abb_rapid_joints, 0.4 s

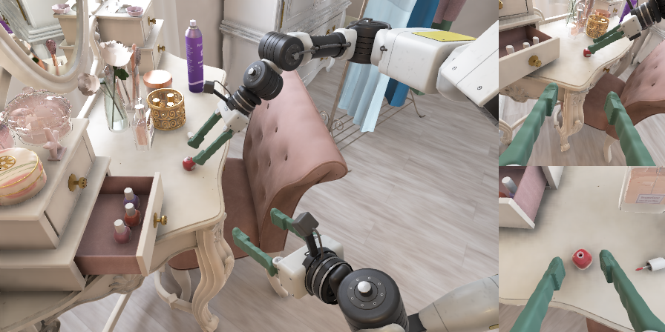R joints 69 76 -33 108 -52 -19 -83, 653 -515 54, 66 10 -74, 14 -99 -1, 53. L joints 88 11 -62 109 -42 -38 -107, 556 -196 133, 37 -83 -41, -91 -41 0, 70. Torso joints 315. Camera 669 150 632, -17 -71 -69, -98 17 6
T_ROB_R: MoveAbsJ [68.6,76.4,-32.7,108.2,-52.4,-19.2,-83.3], vmax, fine, tool0;
T_ROB_R: g_MoveTo 52.9;
T_ROB_L: MoveAbsJ [88.5,10.7,-62.0,109.4,-41.5,-37.7,-107.0], vmax, fine, tool0;
T_ROB_L: g_MoveTo 70.2;
Set_torso [315.2];

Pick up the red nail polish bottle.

T_ROB_R: MoveAbsJ [68.6,72.1,-34.1,103.9,-50.5,-21.6,-87.8], vmax, fine, tool0;
T_ROB_R: g_MoveTo 47.9;
T_ROB_L: MoveAbsJ [88.4,10.7,-62.0,109.4,-41.5,-37.7,-107.1], vmax, fine, tool0;
